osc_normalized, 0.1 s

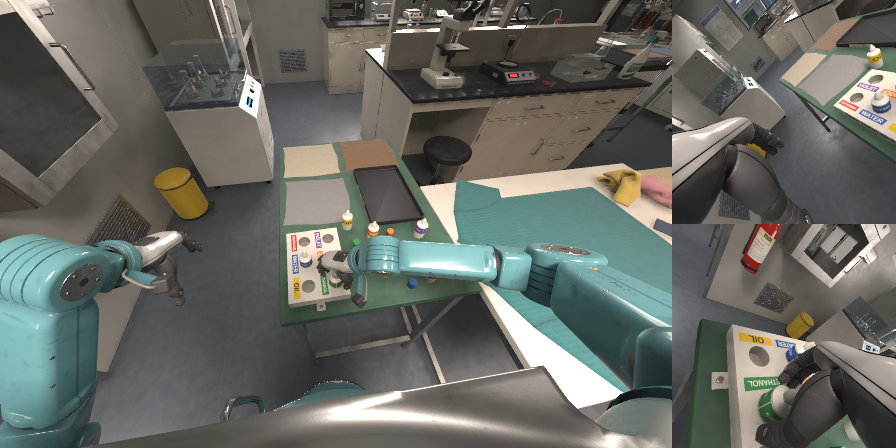R 403 -48 855, 0 0 -100, 69 73 0, 56, tips 15 11 125, 21 82 126, 4 83 125. L 379 254 1020, 0 0 -100, -100 0 0, 96, tips 15 12 123, 21 -106 124, 4 -106 125. Base. Head -8 50. Camera 123 -11 1427, 64 -9 -77, -14 -99 0

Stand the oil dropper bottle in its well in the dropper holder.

[-0.001, 0.000, 0.068, 0.000, 0.000, 0.000, -0.21, 0.000, 0.000, 0.000, 0.000, 0.000, 0.000, 0.000, 0.000, 0.000, 0.000, 0.000, 0.000, 0.000, 0.000, 0.000, -1.00, 0.000, 0.000, 0.000, 0.000, 0.000, 0.000, 0.000, 0.000, 0.000, 0.000, 0.000, 0.000, 0.000, 0.000]
